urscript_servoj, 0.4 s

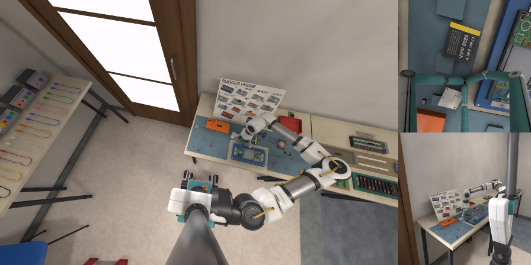R joints 109 62 -115 110 -89 75 69, 469 -259 -16, 0 0 -100, -93 37 0, 6, tips 0 -8 167, 9 6 168, -8 5 168. Torso joints 271. Base. Camera 123 0 947, 36 6 -93, 15 -99 -1
servoj([1.9018, 1.0802, -2.0106, 1.9246, -1.5599, 1.3127, 1.2040])
rq_move(246)
set_thumb([0.000, -0.008, 0.167])
set_index([0.009, 0.006, 0.168])
set_middle([-0.008, 0.005, 0.168])
set_torso([0.271])
set_base([0.000, 0.000, 0.0000])

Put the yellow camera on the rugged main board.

servoj([1.9121, 1.0810, -2.0138, 1.9267, -1.5528, 1.3178, 1.2029])
rq_move(255)
set_thumb([0.000, -0.007, 0.167])
set_index([0.007, 0.004, 0.166])
set_middle([-0.005, 0.003, 0.167])
set_torso([0.272])
